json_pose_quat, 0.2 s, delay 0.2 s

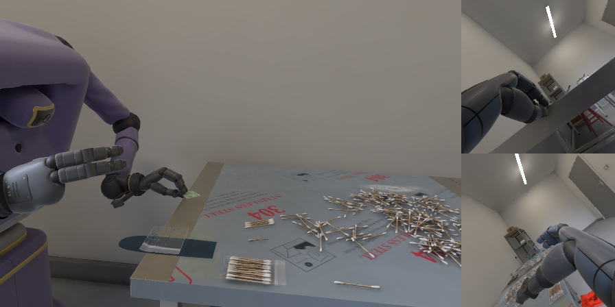R 517 -219 197, 62 79 1, 74 -59 31, 83, tips 17 -11 104, 26 92 107, 7 92 107. L 535 189 9, 90 -3 -43, -43 0 -90, 0, tips 17 -32 106, 26 -44 108, 7 -44 108. Camera 751 -665 332, -9 97 -24, 99 11 4
{"right": {"position": [0.517, -0.219, 0.197], "rotation": [0.205, -0.576, -0.403, -0.681], "gripper": 0.083, "thumb": [0.017, -0.011, 0.104], "index": [0.026, 0.092, 0.107], "middle": [0.007, 0.092, 0.107]}, "left": {"position": [0.535, 0.189, 0.009], "rotation": [0.368, -0.593, 0.604, -0.384], "gripper": 0.000, "thumb": [0.017, -0.032, 0.106], "index": [0.026, -0.044, 0.108], "middle": [0.007, -0.044, 0.108]}}

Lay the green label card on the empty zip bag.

{"right": {"position": [0.517, -0.218, 0.197]}, "left": {"position": [0.536, 0.189, 0.015], "thumb": [0.017, -0.037, 0.105], "index": [0.026, -0.039, 0.106], "middle": [0.007, -0.040, 0.106]}}
